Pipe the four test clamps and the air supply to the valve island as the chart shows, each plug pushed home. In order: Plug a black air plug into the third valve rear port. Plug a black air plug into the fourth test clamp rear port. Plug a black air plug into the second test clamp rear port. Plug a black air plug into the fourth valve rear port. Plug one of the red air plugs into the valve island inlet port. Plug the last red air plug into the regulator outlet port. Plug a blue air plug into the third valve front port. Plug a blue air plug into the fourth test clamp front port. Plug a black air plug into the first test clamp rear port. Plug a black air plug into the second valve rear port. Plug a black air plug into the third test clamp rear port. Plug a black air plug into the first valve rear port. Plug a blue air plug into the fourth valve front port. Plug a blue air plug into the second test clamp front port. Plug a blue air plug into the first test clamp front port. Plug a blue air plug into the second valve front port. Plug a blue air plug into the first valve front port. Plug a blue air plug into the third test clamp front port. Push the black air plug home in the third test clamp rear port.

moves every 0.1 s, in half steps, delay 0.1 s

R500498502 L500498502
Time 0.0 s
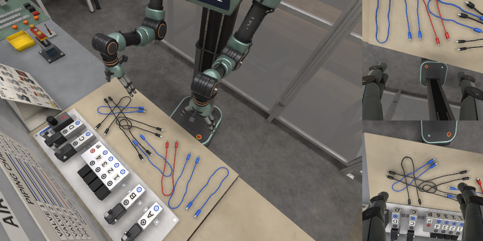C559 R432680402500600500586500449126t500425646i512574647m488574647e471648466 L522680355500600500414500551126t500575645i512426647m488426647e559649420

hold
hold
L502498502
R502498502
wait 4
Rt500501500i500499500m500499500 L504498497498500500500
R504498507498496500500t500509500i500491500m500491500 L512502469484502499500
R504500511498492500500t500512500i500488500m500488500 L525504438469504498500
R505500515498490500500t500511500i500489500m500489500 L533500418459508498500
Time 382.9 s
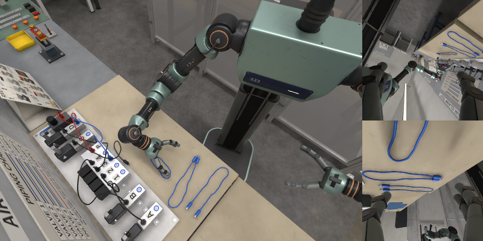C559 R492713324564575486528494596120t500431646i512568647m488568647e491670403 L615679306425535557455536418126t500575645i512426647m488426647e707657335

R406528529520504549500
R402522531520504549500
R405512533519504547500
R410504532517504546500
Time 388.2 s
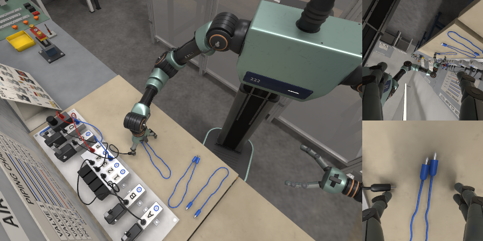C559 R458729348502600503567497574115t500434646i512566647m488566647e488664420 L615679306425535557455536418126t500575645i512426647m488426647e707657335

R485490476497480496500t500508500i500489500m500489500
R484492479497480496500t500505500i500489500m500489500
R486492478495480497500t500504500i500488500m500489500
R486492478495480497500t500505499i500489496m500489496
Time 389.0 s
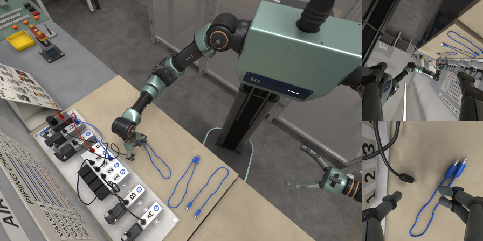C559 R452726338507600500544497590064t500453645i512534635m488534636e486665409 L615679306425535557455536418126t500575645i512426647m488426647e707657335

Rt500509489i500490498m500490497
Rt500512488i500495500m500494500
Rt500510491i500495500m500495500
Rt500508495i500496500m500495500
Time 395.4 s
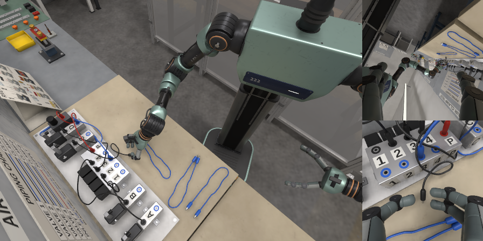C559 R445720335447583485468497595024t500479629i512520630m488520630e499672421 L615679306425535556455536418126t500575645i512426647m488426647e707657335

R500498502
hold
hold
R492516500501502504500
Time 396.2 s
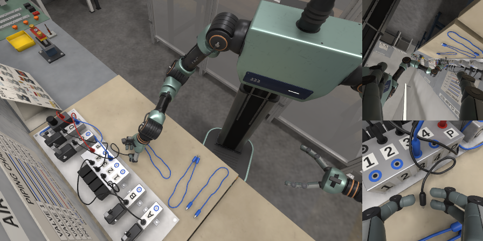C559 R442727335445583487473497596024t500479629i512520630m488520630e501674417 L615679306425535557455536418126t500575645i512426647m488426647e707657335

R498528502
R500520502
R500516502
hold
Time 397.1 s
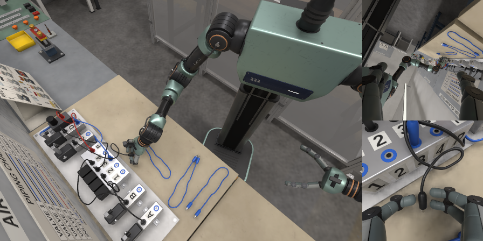C559 R441733335445582487473498596020t500481629i512518630m488518630e504676415 L615679306425535557455536418126t500575645i512426647m488426647e707657335

Rt500503500i500495500m500495500
Rm500495500
Rt500503500i500496500m500495500
Rt500499500i500495500m500500501
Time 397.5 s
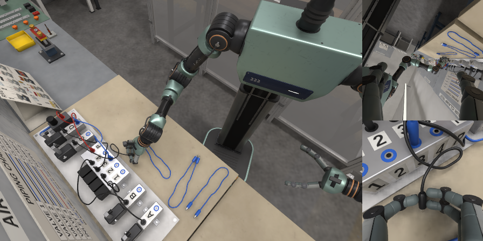C559 R441733335445582487473497596011t500485630i512513630m488513631e504676415 L615679306425535557455536418126t500575645i512426647m488426647e707657335

Rm500501500
Rt500500499i500501500m500499499
Rt500508496i500496498m500493497
Rt500515491i500491494m500488493
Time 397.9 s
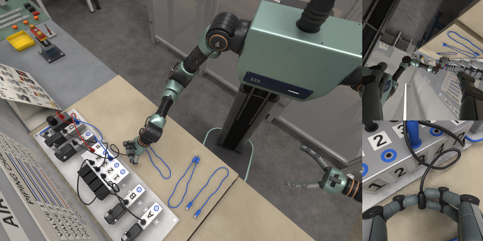C559 R441733335445582487473497596010t500484629i512511631m488512631e504676415 L615679306425535557455536418126t500575645i512426647m488426647e707657335

Rt500513492i500490494m500489494
Rt500513492i500489494m500488494
Rt500513492
Rt500514492i500489494
Rt500514491i500488493m500488493
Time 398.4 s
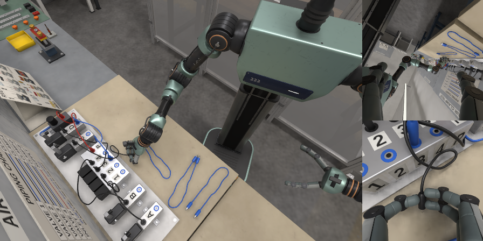C559 R441733335445582487473497596007t500487629i512510630m488511630e504676415 L615679306425534557455536418126t500575645i512426647m488426647e707657335

Rm500487493
R502488498498498502500t500515490i500487492
R503468493496494503500m500486492
R505446485495486505500
R511434471491474508500t500516489i500487491
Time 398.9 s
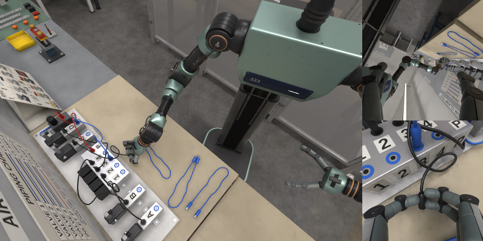C559 R442730334444582485471498596007t500487629i512510631m488511630e504675416 L615679306425534557455536418126t500575645i512426647m488426647e707657335

R514424458488464513500i500486491
R517416450487456515500
R519412443487450517500t500517488m500485491
R519410439487446519500i500485490
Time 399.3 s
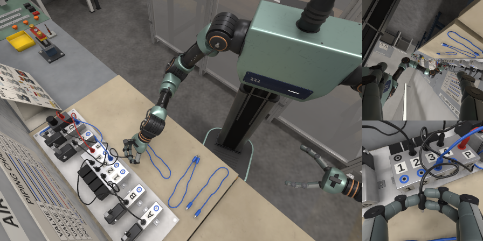C559 R444715325444575466449502586007t500487629i512510631m488511630e499671422 L615679306425534557455536418126t500575645i512426647m488426647e707657335

R518416437488444521500m500484491
R514420436488442523500
R508426437486442523500
R502434438484442523500
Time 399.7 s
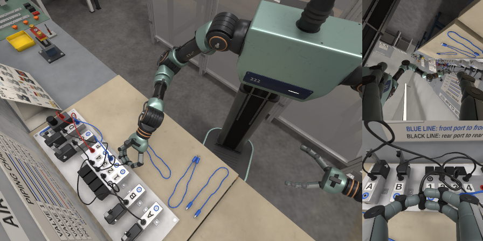C559 R448698311453564439419498559007t500487629i512510631m488511631e490663425 L615679306425534557455536418126t500575645i512426647m488426647e707657335

R494452446478450525500
R482470459472462522500
R475484468469470518500
R477490478472484514500
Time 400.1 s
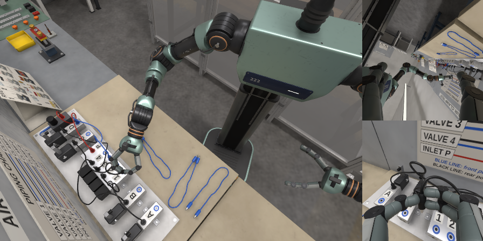C559 R447687299470546417405489528006t500487629i512510631m488510631e484658425 L615679306425535556455536418126t500575645i512426647m488426647e707657335

R484498491479496508500t500519486i500484490m500483490
R491504498484502503500
R494504501488504502500
R494504499488504502500
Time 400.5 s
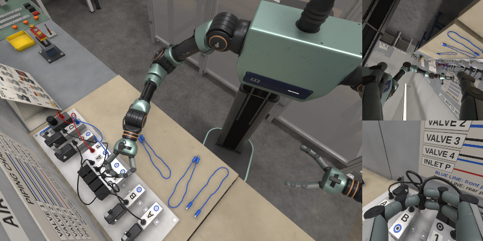C559 R443686295473530409404487524006t500487629i512510631m488510631e486660423 L615679306425535557455536418126t500575645i512426647m488426647e707657335

R492504500488504502500
R492504500488504500500
R492504500488504502500
R494504499488502502500
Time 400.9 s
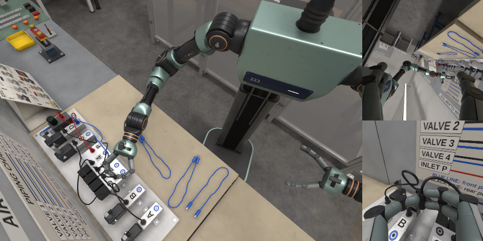C559 R442687295470522407405488528006t500487630i512510631m488510631e489664422 L615679306425535557455536418126t500575645i512426647m488426647e707657335

R494504499488502502500
R492502500490504502500
hold
R498500502
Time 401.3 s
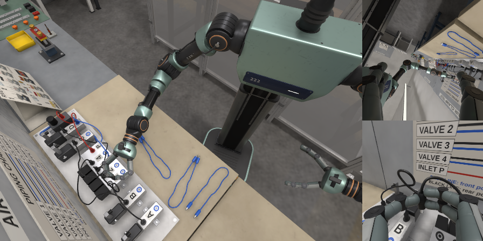C559 R440688294467515407406489531006t500487630i512510631m488510631e491667420 L615679306425535557455536418126t500575645i512426647m488426647e707657335

hold
hold
hold
R496504503494506499500
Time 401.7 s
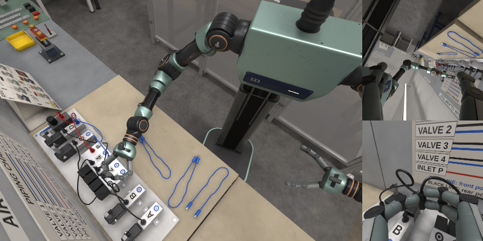C559 R439688294467514407406489532006t500487630i512510631m488510631e492667420 L615679306425535557455536418126t500575645i512426647m488426647e707657335

R490510502487514498500
R488514502485518499500
R488514502484518501500
R488512502484518501500
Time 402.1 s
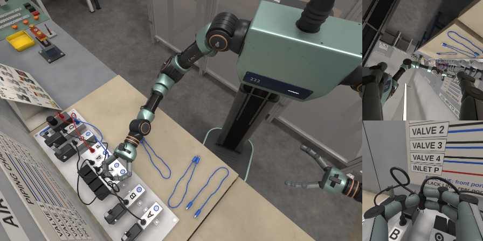C559 R437690295460509409409493540006t500487630i512510631m488510631e496670418 L615679306425535557455536418126t500575645i512426647m488426647e707657335

R488514500486520501500
R484520503487528498500
R483526505487536498500
R481530506489542496500
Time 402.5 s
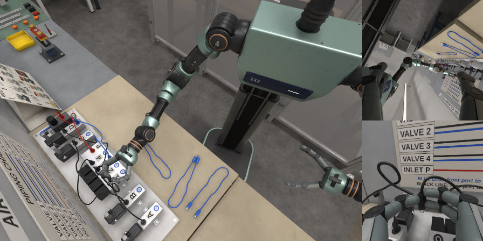C559 R434694295446499416416498554006t500487630i512510631m488510631e503676412 L615679306425535556455536418126t500575645i512426647m488426647e707657335

R478538504493550495500
R476544505500558492500
R479548506508558490500
R483544505514548489500
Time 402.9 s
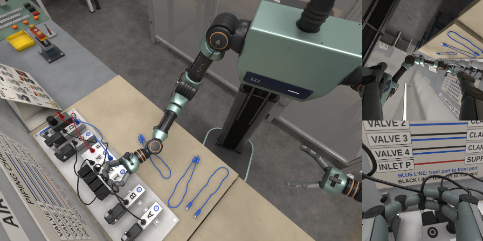C559 R429702296420498440440503580006t500487630i512510631m488510631e513681398 L615679306425535556455536418126t500575645i512426647m488426647e707657335

R485540505518542486500
R487530505518534486500
R493516504513520491500
hold
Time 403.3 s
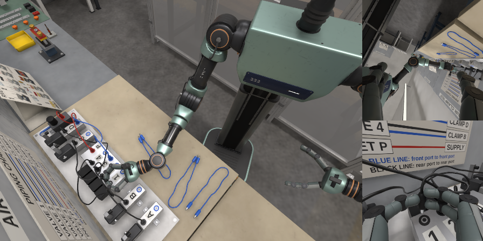C559 R425711297406511468467497594006t500487630i512510631m488510631e516680383 L615679305425535557455536418126t500575645i512426647m488426647e708657335

R501500504
hold
hold
hold
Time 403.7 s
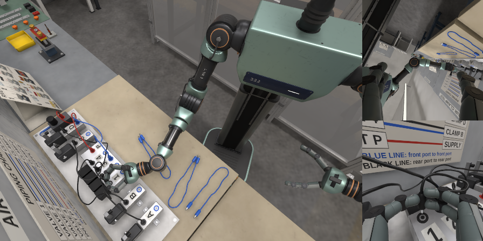C559 R425712298405513471470495595006t500487630i512510631m488510631e516680382 L615679306425534557455536418126t500575645i512426647m488426647e708656335

hold
hold
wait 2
R498498502
R498502502496500503500
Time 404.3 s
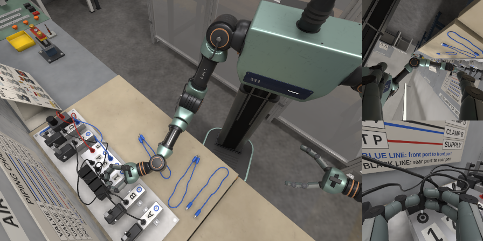C559 R425712298405513471470495595006t500487630i512510631m488510631e516680382 L615679306425534557455536418126t500575645i512426647m488426647e708657335

R499506504495500505500
R499508504493500507500
R499508504495500505500
R500510502496500503500
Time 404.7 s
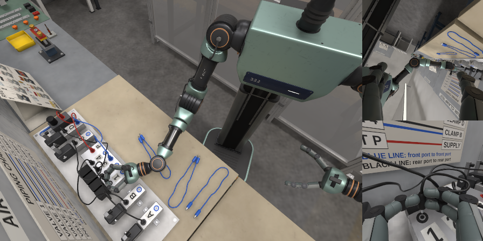C559 R424713298405509471470497595006t500487630i512510631m488510631e516680381 L615679306425534557455536418126t500575645i512426647m488426647e708657335

R500510502
R500510502
R500510502
R500510502
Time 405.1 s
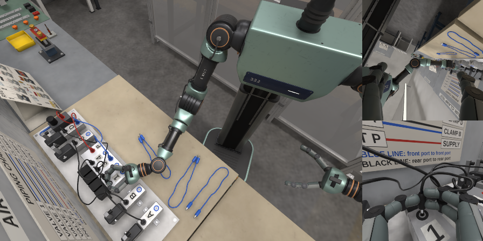C559 R424715298405507471470498595006t500487630i512510631m488510631e516679379 L615679306425534557455536418126t500575645i512426647m488426647e708657335

R500510502
R500510502
R500514502
R503516504
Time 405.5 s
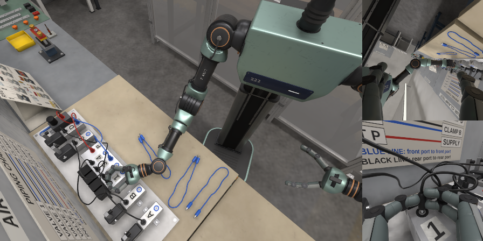C559 R425717298405507471470498596006t500487629i512510631m488510631e516679378 L615679306425534557455536418126t500575645i512426647m488426647e707657335

R505516503
R507518505
R507520505
R507524505
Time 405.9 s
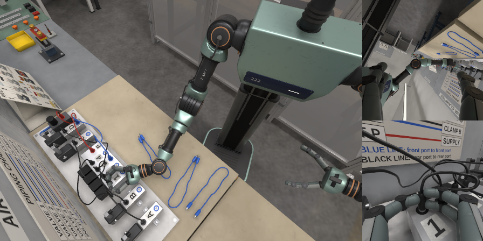C559 R425718298405506471470498596006t500487630i512510631m488511631e516678377 L615679306425534557455536418126t500575645i512426647m488426647e707657335

R509528506
R509528506
R511528506
R514532508
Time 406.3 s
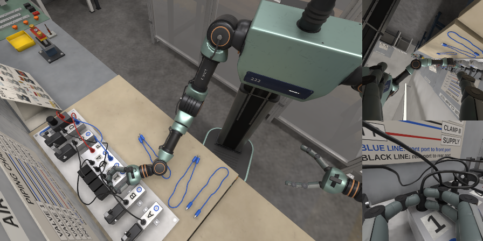C559 R425719298405505471471498596006t500487630i512510631m488511631e516678376 L615679306425534557455536418126t500575645i512426647m488426647e707657335

R514536509
R516540509
R518544509
R518548511
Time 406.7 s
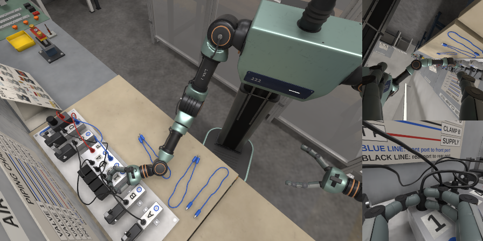C559 R425719298404504471471499596006t500487630i512510632m488511632e515677374 L615679306425534556455536418126t500575645i512426647m488426647e707657335

R520550510
R521554512
R496504499500500498500
hold
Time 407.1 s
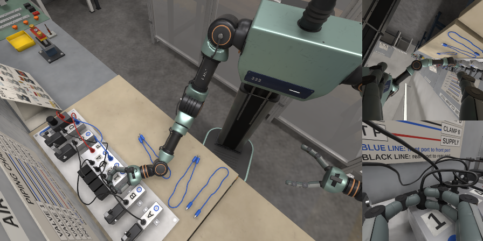C559 R426720298404504471471498596006t500487630i512511632m488511632e515677373 L616679306425534556455536418126t500575645i512426647m488426647e707657335

hold
hold
hold
hold
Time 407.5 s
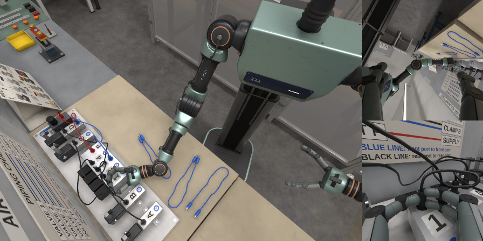C559 R425720298404504471471498596006t500487630i512510632m488511631e516678374 L615679306425534557455536418126t500575645i512426647m488426647e707657335

R498500500500500500500
hold
hold
hold
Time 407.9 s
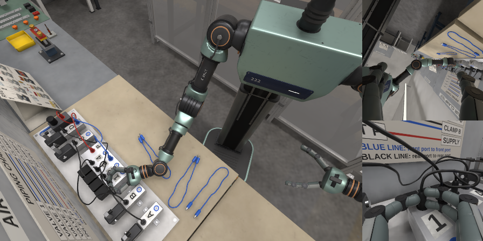C559 R425720298404505471471498596006t500487630i512511632m488511631e516678375 L615679306425534557455536418126t500575645i512426647m488426647e707657335

Rt500514491i500488493m500487493
Rt500504498i500496498m500496498
Rt500499500i500501500m500501500
Rt500497500i500502500m500502500
Rt500496500i500504500m500504500
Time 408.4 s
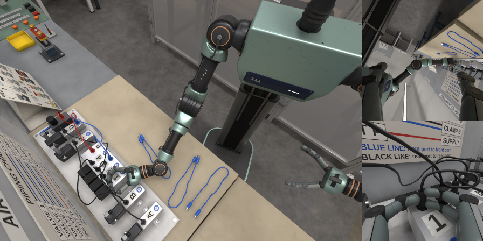C559 R425720298404504471471498596008t500487630i512511632m488512631e516678375 L615679306425534557455536418126t500575645i512426647m488426647e707657335

Rt500495500i500505500m500505500
Rt500493500i500510499m500509500
Rt500495500m500509500
Ri500504499m500508500
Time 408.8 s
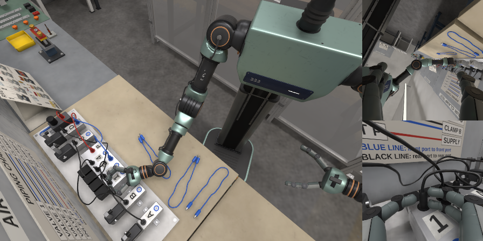C559 R425720297404504471471498596021t500480630i512518631m488517631e515677374 L615679305425534557455536418126t500575645i512426647m488426647e707657335

Rm500506500
Ri500499500
hold
Rm500501500
hold
Rm500499500
R505500505
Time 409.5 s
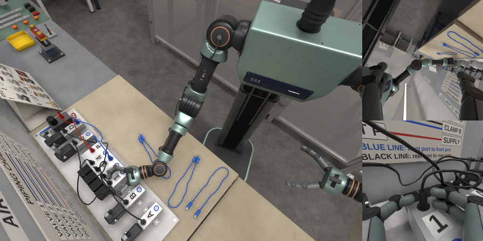C559 R425720298404504471471498596026t500478630i512520631m488523630e515677374 L615679305425534557455536418126t500575645i512426647m488426647e708657335

R522500510m500498500
R544496516
R568486523m500498500
R583472527m500498500
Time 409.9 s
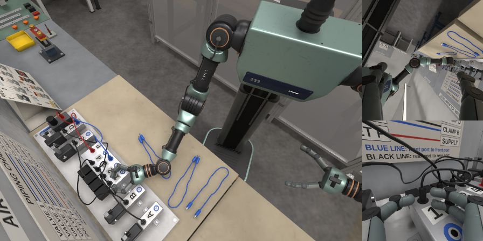C559 R431719300404505471471498596025t500478630i512520631m488522631e519680378 L615679305425534557455536418126t500575645i512426647m488426647e708657335

R593460529
R591456529498498502500t500495500i500505500m500505500
R579458527496492503500t500487502i500514503m500514503
R562460525497484505500t500485508i500522514m500522514
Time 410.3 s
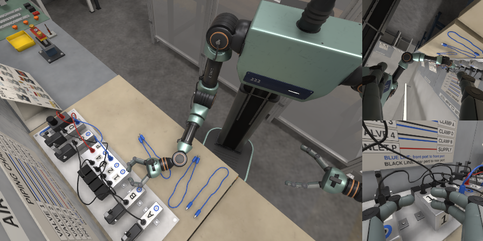C559 R450712305405505470470498595030t500476630i512523631m488523631e533685391 L615679306425534557455536418126t500575645i512426647m488426647e708657335

R543466520498472509500t500481515i500520515m500520515
R530474519500462510500
R526478519507454513500m500504504
R524480520513448516500
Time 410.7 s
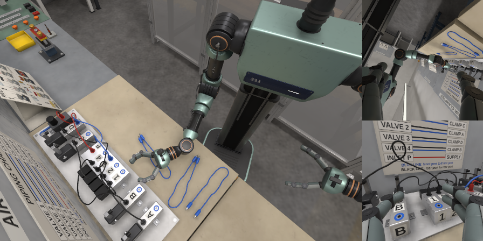C559 R459705309413500450450497587072t500455644i512545646m488545646e540685406 L615679305425534557455536418126t500575645i512426647m488426647e707657335

R522484518520444519500
R518488517526444519500
R513492516531448521500
R509494515531450522500
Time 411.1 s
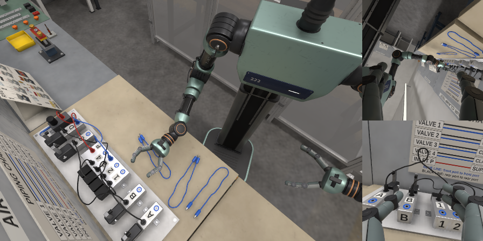C559 R464703311439501421423476559073t500454645i512545647m488545646e529680427 L615679306425534557455536418126t500575645i512426647m488426647e707657335

R507496513533452524500t500499500
R505496513535454524500
R505496513537456523500
R503498516540458525500
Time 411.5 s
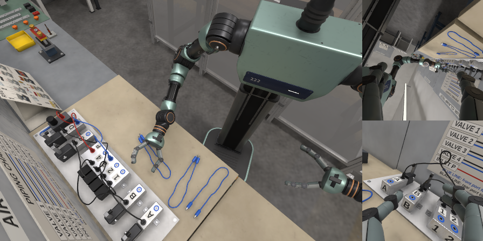C559 R466703313468515406415452521074t500454645i512545647m488545646e509669439 L615679306425534557455536418126t500575645i512426647m488426647e707657335

R503500516540460525500
R503500516541460523500
R502502518541460523500
R500504520545460524500
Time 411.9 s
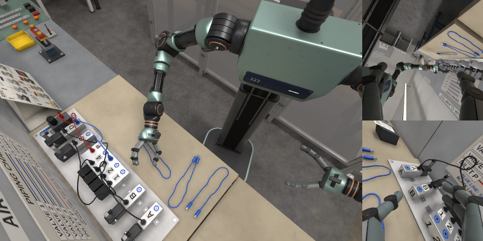C559 R467704317491539408425437480074t500454645i512545647m488545646e489652442 L615679306425534557455536418126t500575645i512426647m488426647e707657335

R499508527547464523500
R494512534551470521500
R491520547554478518500
R487526558558486515500
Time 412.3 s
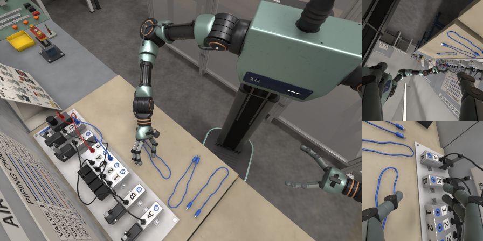C559 R466707323504569427444441442074t500454645i512545647m488545646e474634438 L615679306425535557455536418126t500575645i512426647m488426647e707657335

R480532575561498510500
R473536583556510507500
R469540590554520506500
R467540590549526503500
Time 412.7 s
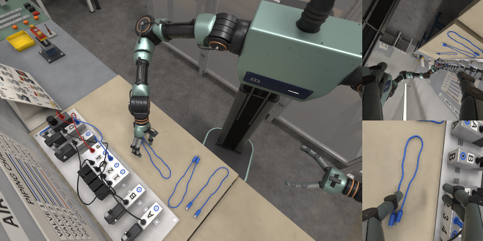C559 R461715339497592462447466422074t500454645i512545647m488545646e470629434 L615679306425535557455536418126t500575645i512426647m488426647e707657335

R470538587545530499500
R473534581540532498500
R479530569534532497500
R482524554528528497500
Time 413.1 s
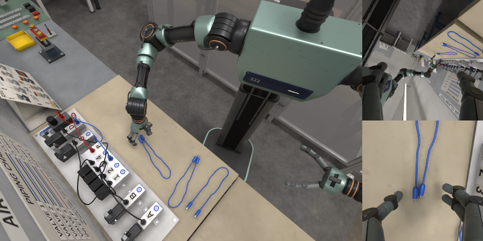C559 R455723357493599493431490428074t500454645i512545647m488545646e474637435 L615679306425535557455536418126t500575645i512426647m488426647e707657335

R492514532516516497500
R498502513
hold
R502498502500500502500
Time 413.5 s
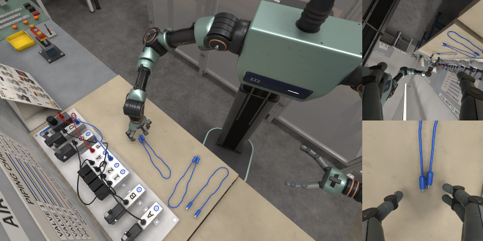C559 R453726363495600503424498435074t500454645i512545647m488545646e477643434 L615679306425535556455536418126t500575645i512426647m488426647e707657335

hold
hold
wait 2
R502498502
hold
